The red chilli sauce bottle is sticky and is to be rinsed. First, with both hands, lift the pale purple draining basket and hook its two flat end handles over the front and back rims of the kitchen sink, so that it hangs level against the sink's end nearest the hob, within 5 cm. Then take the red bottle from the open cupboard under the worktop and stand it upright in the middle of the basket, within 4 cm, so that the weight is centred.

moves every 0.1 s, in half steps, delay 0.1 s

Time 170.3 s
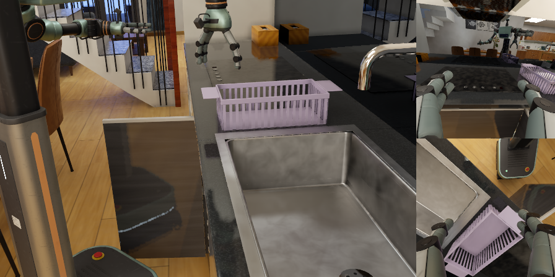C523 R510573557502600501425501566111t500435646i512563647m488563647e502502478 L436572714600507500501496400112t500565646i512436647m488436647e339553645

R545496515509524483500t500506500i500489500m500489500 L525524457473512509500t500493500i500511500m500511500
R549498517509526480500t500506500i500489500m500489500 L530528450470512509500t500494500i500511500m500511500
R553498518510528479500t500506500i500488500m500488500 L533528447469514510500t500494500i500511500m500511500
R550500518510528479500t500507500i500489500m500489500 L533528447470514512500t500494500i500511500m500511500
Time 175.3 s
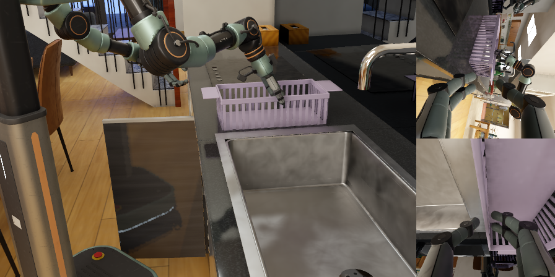C523 R556606569547588499495504600016t500483646i512516647m488516647e476556509 L478603638571521433515402486034t500526646i512475647m488475647e384553629

Rt500505500i500495500m500495500
Rt500505500i500495500m500495500
Rt500505500i500495500m500498500
Rt500505500i500494500m500501500
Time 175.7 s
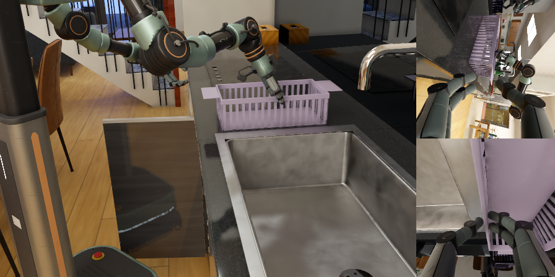C523 R556606569547588499495504600006t500488646i512511647m488512647e476556509 L478603638571521433515402486034t500526646i512475647m488475647e384553629

Rt500504498i500497498m500496498
Rt500512494i500490495m500489496
Rt500519489i500484492m500483493
Rt500522487i500482491m500482492
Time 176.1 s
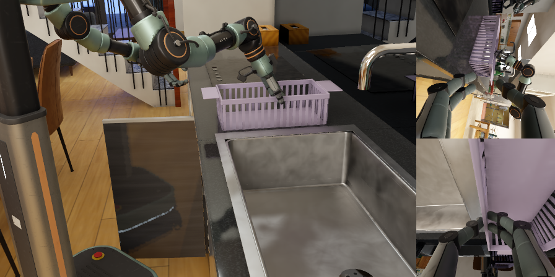C523 R556606569547588499495504600001t500491645i512509646m488509646e476556509 L478603638571521433515402486034t500526646i512475647m488475647e384553629

Ri500482491
Rt500521488
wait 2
R493496504
R486496511500502500500
R477496522500506500500
R468496530500508500500
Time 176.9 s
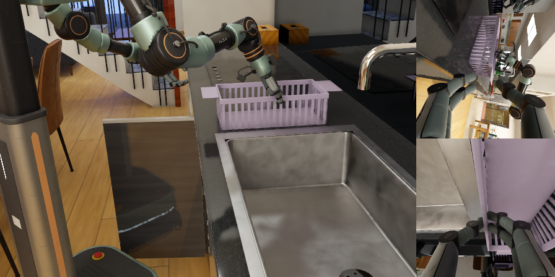C523 R555606570547588499495504600000t500492645i512509646m488509646e475556510 L478603638571521433515402486034t500526646i512475647m488475647e384553629

R459496539500510500500
R455496543500512500500
R455496545500512500500
R455498543500512500500
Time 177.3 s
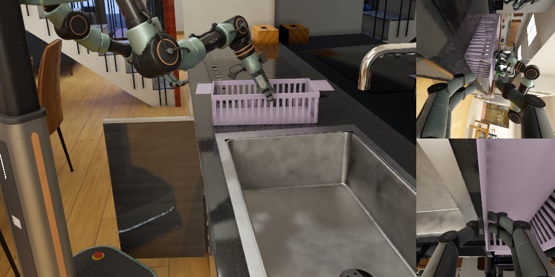C523 R548606577547588495502504600000t500492645i512509646m488509646e469560519 L478603638571521433515402486034t500526646i512475647m488475647e384553629

R459496539500510500500
R464496534500508500500
R472498526500506500500
R483498517500504500500
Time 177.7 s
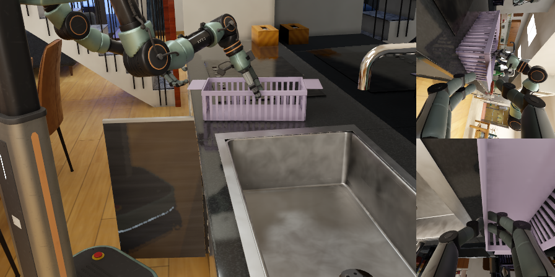C523 R540606585546588492510504599000t500492645i512509646m488509646e461563529 L477603638571521433515402486034t500526646i512475647m488475647e384553629

R491498505500502500500
R496498501
hold
hold
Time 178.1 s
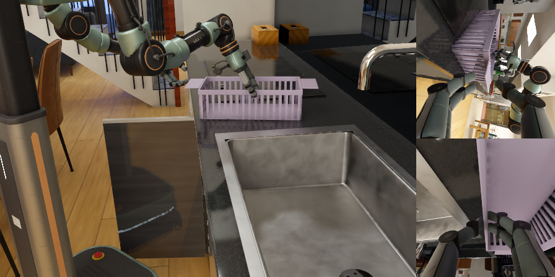C523 R538606588546588491512504599000t500492645i512509646m488509646e459564532 L477603638571521433515402486034t500526646i512475647m488475647e384554629

L502498496500502500500t500499500
L507498490500504500500t500496499i500503499m500503499
L517498481500506500500t500497500i500503500m500503500
L525500474500508500500t500495498i500503499m500503499
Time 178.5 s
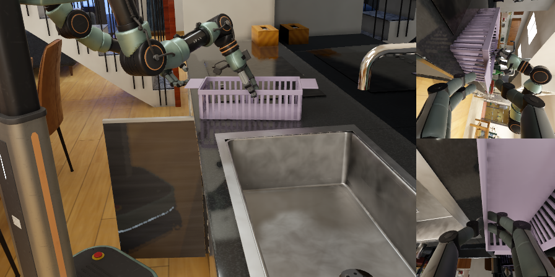C523 R538606588546588491512504599000t500492645i512509646m488509646e459564532 L479603637570521432515402485031t500524645i512476646m488476646e386552630

L531500468500508500500t500498500i500502500m500502500
L531502465500506500500t500496499i500503499m500503499
L525504468t500490497i500507498m500507498
L518502475t500500501i500500501m500500501e538458522
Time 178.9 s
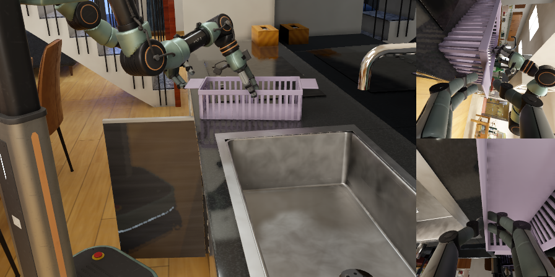C523 R538606588546588491512504599000t500492645i512509646m488509646e459564532 L486604631567520428514402485023t500520644i512480646m488480646e394546633

L509500480t500497500i500503500m500503500e525472515
L503498489t500503502i500500501m500500501
L497498494t500498500i500502500m500502500
Lt500493498i500505499m500505499
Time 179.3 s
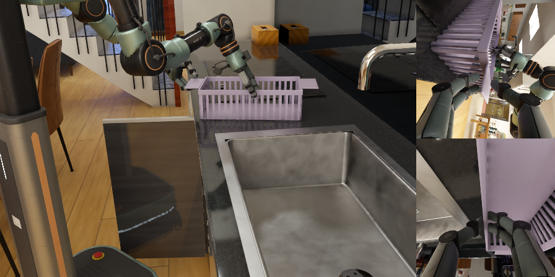C523 R538606588546588491512504599000t500492645i512509646m488509646e459564532 L488605628567521428514402485018t500518645i512482646m488482646e399540636

Lt500499500i500501500m500501500
Lt500493498i500506499m500506499
Lt500499502i500502501m500502501
Li500502501m500502501
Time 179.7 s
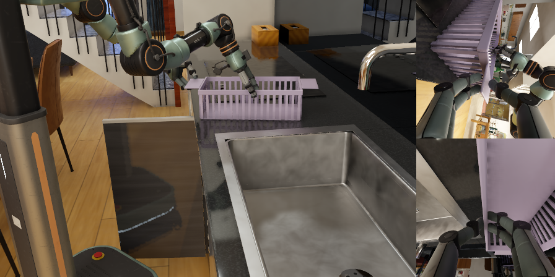C523 R538606588546588491512504599000t500492645i512509646m488509646e459564532 L488605627567521428514402485009t500512644i512486645m488486645e399540636

Lt500499502i500502501m500502501
Lt500496500i500504500m500504500
Lt500495500i500505500m500505500
Lt500495500i500505500m500505500
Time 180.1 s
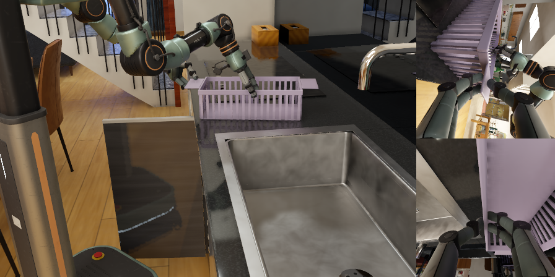C523 R538606588546588491512504599000t500492645i512509646m488509646e459564532 L488605627567521428514402485004t500510645i512489646m488489646e399540636

Lt500501500i500505500m500505500
Lt500494497i500504498m500504498
Lt500485492i500510495m500510495
Lt500476487i500515492m500515492
Li500516492m500516492
Li500517492
Lm500517492
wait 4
Le506492506
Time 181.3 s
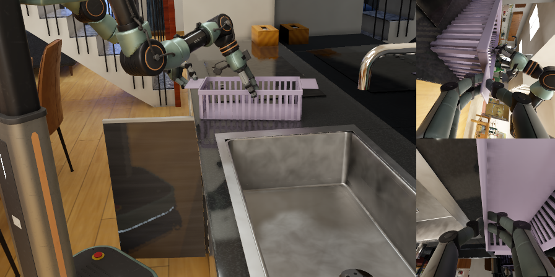C523 R538606588546588491512504599000t500492645i512509646m488509646e459564532 L488605627567521428514402485000t500507645i512492646m488492646e399540636

L496494498
hold
hold
R500492500 L499492499e492516488
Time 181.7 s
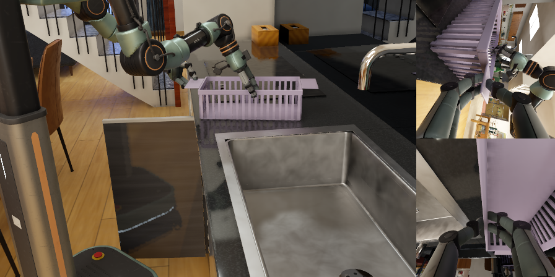C523 R538606588546588491512504599000t500492645i512509646m488509646e459564532 L488605627567520428514402485000t500507645i512492646m488492646e400539637

R503484500 L500484500500502500500e482530475
R507474499 L504474499e482532470
R510466499500502500500 L511464500e491520479
R514458498500504500500 L516458502501502499500e503500492
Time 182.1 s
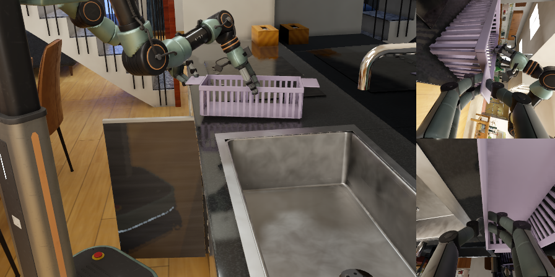C523 R539603588546588491512504599000t500492645i512509646m488509646e461563533 L489601628566521428514402485000t500507645i512491646m488492646e397544633

R514454498500504500500 L518454505501504499500e513488502
R511452495500506500500 L518450505501508499500i500519490m500515492
R506450489500508500500 L516450502500510500500
R499454484500510500500 L510454499500510500500
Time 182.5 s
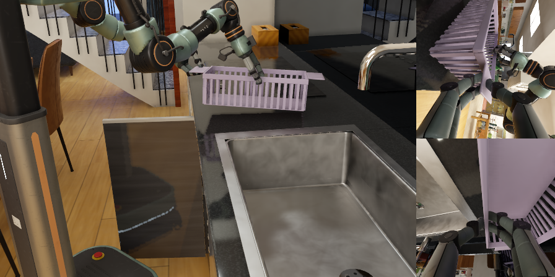C523 R542594587545588489515504599000t500492645i512509646m488509646e465562534 L494592629563521425513402484000t500507645i512491647m488493646e399543632

R493460481499510499500 L506460497500508500500
R492472486499508499500 L502470496501506499500
R493480490 L497480497
R496488496500502500500 L496490498
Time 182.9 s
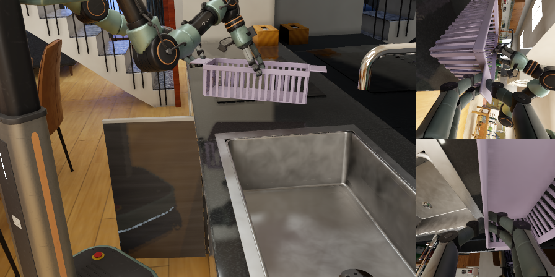C523 R541587584545588486521505598000t500492645i512509646m488509646e468561533 L496586628559521422513402483000t500507645i512491646m488493646e401540632

L496494498500502500500
R497498500
Rt500520489 L496496501
hold
